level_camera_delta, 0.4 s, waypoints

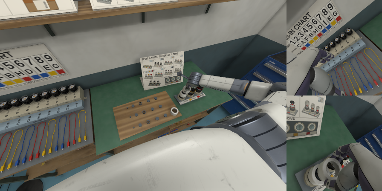R 357 599 490, 0 100 0, 62 0 79, 51, tips 15 15 125, 24 81 125, 5 80 125, -10 43 56, -22 42 51. L -571 346 89, 0 100 0, 37 0 -93, 96, tips 15 12 123, 21 -106 124, 4 -106 125, -13 -107 122, -28 -104 102. Base. Head -22 55. Camera 747, 0 82 57, 100 0 0

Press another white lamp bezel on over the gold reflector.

R570503531500500500485t505547483i498473495m500476493r500500500l500500500 L500500500 B500500500 E500500
